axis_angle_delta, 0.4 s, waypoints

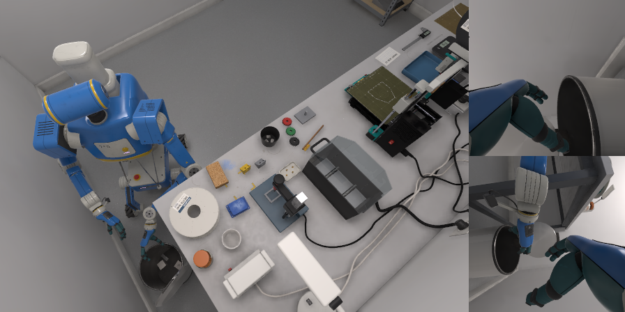R 498 -91 534, 72 -5 -69, 40 85 35, 80, tips 15 -1 125, 21 94 126, 4 94 126. L 597 63 406, 65 33 -69, -65 71 -28, 89, tips 15 6 125, 21 -99 125, 4 -99 125. Base. Camera 756 529 1897, -40 3 -92, 16 99 -3

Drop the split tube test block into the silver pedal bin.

right position: 0.0 0.0 0.0; rotation: -0.76 -0.63 0.15 0.9; gripper: 8.0; thumb: 0.0 0.0 0.0; index: 0.0 0.0 0.0; middle: 0.0 0.0 0.0
left position: -8.6 0.0 4.4; rotation: 0.40 0.71 -0.58 1.6; gripper: 9.0; thumb: 0.0 0.0 0.0; index: 0.0 0.0 0.0; middle: 0.0 -0.1 0.0
base: 0.0 0.0 0.0
